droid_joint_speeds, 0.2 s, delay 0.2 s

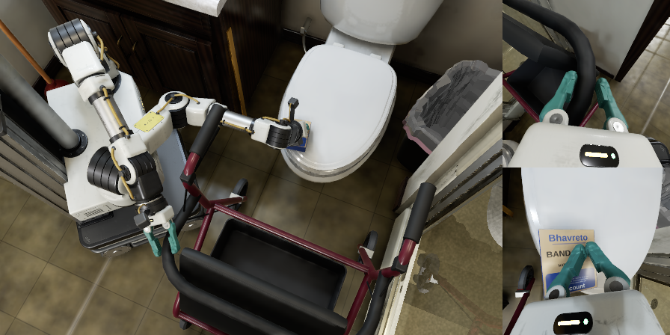R joints -49 110 -95 95 -31 -84 -118, 611 -137 489, 57 33 -75, 82 -36 46, 0. L joints -74 25 7 87 -144 -13 -68, 143 -426 742, -1 -84 -54, -91 23 -34, 27. Torso joints 254. Camera 298 -684 1687, 9 37 -93, 94 -33 -4

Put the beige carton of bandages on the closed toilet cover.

[0.01, -0.02, -0.02, -0.01, -0.02, -0.01, 0.01, 0.99, -0.01, 0.00, 0.00, 0.00, 0.00, 0.00, 0.00, 1.00, 0.000]
